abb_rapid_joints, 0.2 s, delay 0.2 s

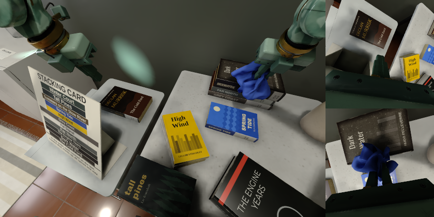R joints 129 46 -107 99 114 -92 93, 624 -256 915, 34 -7 -94, -21 -98 -1, 11. L joints 132 67 -99 124 124 -91 84, 506 249 944, 29 -20 -93, -4 -98 20, 0. Torso joints 167. Base. Head 9 52. Camera 223 11 1191, 61 9 -78, 15 -99 0
T_ROB_R: MoveAbsJ [129.0,46.1,-107.4,99.4,113.8,-92.1,93.0], vmax, fine, tool0;
T_ROB_R: g_MoveTo 10.9;
T_ROB_L: MoveAbsJ [131.8,66.5,-99.1,123.7,124.4,-91.2,83.9], vmax, fine, tool0;
T_ROB_L: g_MoveTo 0.0;
Set_torso [167.5];
Set_base [0.0,0.0,0.0];
Set_head [8.6,51.6];

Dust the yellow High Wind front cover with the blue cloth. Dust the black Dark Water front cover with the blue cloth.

T_ROB_R: MoveAbsJ [125.8,53.2,-104.0,92.5,104.1,-86.7,79.0], vmax, fine, tool0;
T_ROB_R: g_MoveTo 6.2;
